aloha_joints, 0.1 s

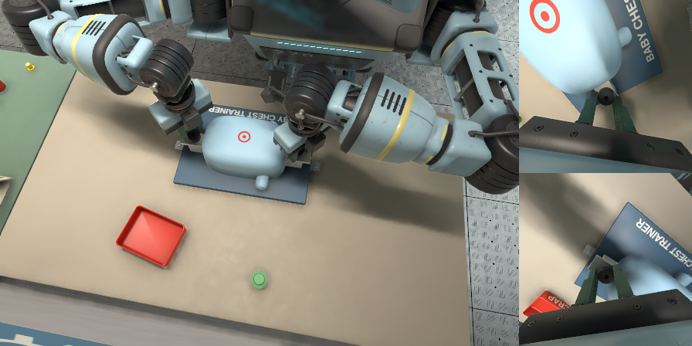R joints 135 64 -85 140 103 -96 30, 350 -247 75, 1 0 -100, -73 69 -1, 28. L joints 132 13 -84 117 100 -94 -29, 360 -6 74, 0 1 -100, -73 69 0, 28. Torso joints 297. Base. Camera 692 -25 741, -37 -8 -92, -17 99 -2
[2.298, 0.223, -1.467, 2.039, 1.749, -1.636, -0.502, 0.26, 2.349, 1.117, -1.484, 2.449, 1.805, -1.668, 0.532, 0.26, 0.297, 0.000, 0.000, 0.000]

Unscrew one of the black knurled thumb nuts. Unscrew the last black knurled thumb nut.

[2.309, 0.227, -1.474, 2.045, 1.754, -1.627, -0.267, 0.17, 2.328, 1.118, -1.460, 2.444, 1.803, -1.676, 0.299, 0.17, 0.297, 0.000, 0.000, 0.000]
